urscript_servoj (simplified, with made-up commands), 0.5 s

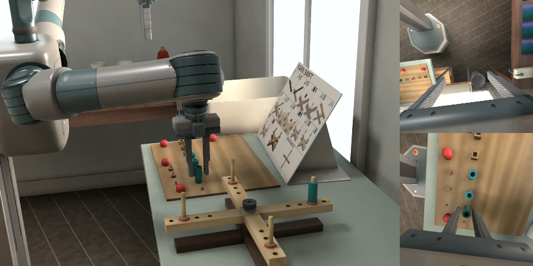R joints 102 32 -111 122 -89 72 -3, 494 -122 45, 0 0 -100, 100 1 0, 35. L joints 2 118 13 103 121 -97 18, 425 542 345, 0 0 -100, 0 100 0, 128. Torso joints 624. Base. Camera 267 -1494 673, 16 93 -34, 98 -18 -4
right: servoj([1.7861, 0.5603, -1.9454, 2.1232, -1.5506, 1.2561, -0.0536])
right: rq_move(186)
left: servoj([0.0305, 2.0599, 0.2306, 1.7936, 2.1097, -1.6913, 0.3081])
left: rq_move(0)
set_torso([0.624])
set_base([0.000, 0.000, 0.0000])

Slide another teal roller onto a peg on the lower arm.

right: servoj([1.7837, 0.5592, -1.9462, 2.1205, -1.5519, 1.2560, -0.0549])
right: rq_move(236)
left: servoj([0.0293, 2.0605, 0.2310, 1.7930, 2.1100, -1.6911, 0.3078])
